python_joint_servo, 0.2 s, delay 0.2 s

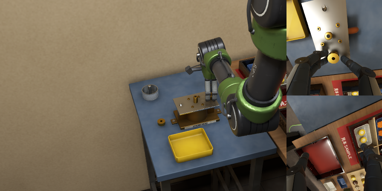R joints -27 50 30 19 -116 30, 587 72 195, 0 0 -100, 100 0 0, 126, tips 0 -75 146, 12 74 147, -12 74 147. L joints 13 12 77 8 -51 167, 596 327 97, -2 0 -100, 100 4 -2, 30, tips 0 25 145, 12 -23 147, -12 -23 147. Torso joints 833. Base. Camera -458 371 965, 76 15 -63, 10 -99 -11
right.servo_j([-0.470, 0.880, 0.521, 0.328, -2.021, 0.519])
right.gripper.move(0.126)
right.move_thumb(0.000, -0.075, 0.146)
right.move_index(0.012, 0.074, 0.147)
right.move_middle(-0.012, 0.074, 0.147)
left.servo_j([0.225, 0.214, 1.343, 0.147, -0.890, 2.907])
left.gripper.move(0.030)
left.move_thumb(0.000, 0.025, 0.145)
left.move_index(0.012, -0.023, 0.147)
left.move_middle(-0.012, -0.023, 0.147)
torso.move(0.833)
base.move(0.000, 0.000, 0.000)

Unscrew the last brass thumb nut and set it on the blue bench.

left.servo_j([0.223, 0.214, 1.339, 0.147, -0.887, 2.907])
left.gripper.move(0.035)
left.move_thumb(0.000, 0.026, 0.145)
left.move_index(0.012, -0.025, 0.147)
left.move_middle(-0.012, -0.026, 0.146)
